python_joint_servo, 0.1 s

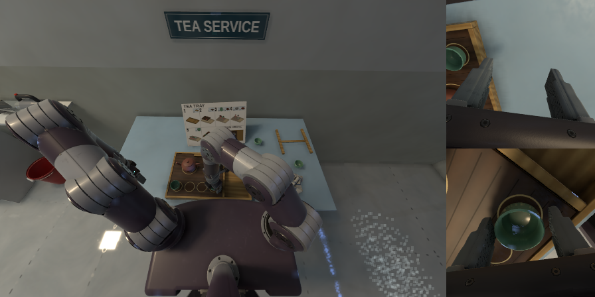R joints -46 48 38 89 -1 5 -87, 297 55 58, 0 0 -100, -72 -69 0, 68. L joints 47 32 20 112 0 16 -66, 291 438 197, 0 -1 -100, 32 95 -1, 68. Torso joints 845. Base. Head 0 57. Camera 12 3 908, 54 0 -84, 0 -100 0
right.servo_j([-0.799, 0.845, 0.663, 1.548, -0.018, 0.079, -1.521])
right.gripper.move(0.068)
left.servo_j([0.823, 0.560, 0.356, 1.948, 0.007, 0.285, -1.160])
left.gripper.move(0.068)
torso.move(0.845)
base.move(0.000, 0.000, 0.000)
head.move(0.001, 0.996)

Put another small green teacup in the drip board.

right.servo_j([-0.773, 0.751, 0.666, 1.623, -0.015, 0.095, -1.507])
left.servo_j([0.822, 0.559, 0.357, 1.949, 0.007, 0.284, -1.159])
